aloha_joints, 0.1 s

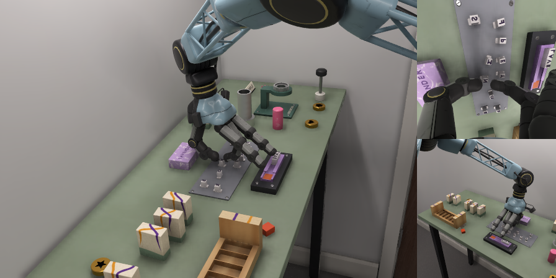R joints -4 63 -52 85 47 68 144, 695 -323 25, -18 7 -98, -91 37 19, 15, tips 0 -20 158, 30 125 156, 0 18 160, -30 124 157. Torso joints 519. Camera 563 624 606, 15 -87 -48, -99 -13 -7
[-0.072, 1.099, -0.899, 1.487, 0.816, 1.181, 2.515, 0.10, 0.000, -0.020, 0.158, 0.030, 0.125, 0.156, 0.000, 0.018, 0.160, -0.030, 0.124, 0.157, 0.519]

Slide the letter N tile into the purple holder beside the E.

[-0.070, 1.104, -0.895, 1.488, 0.820, 1.174, 2.513, 0.10, 0.000, -0.021, 0.158, 0.030, 0.124, 0.156, 0.000, 0.018, 0.160, -0.030, 0.125, 0.157, 0.519]
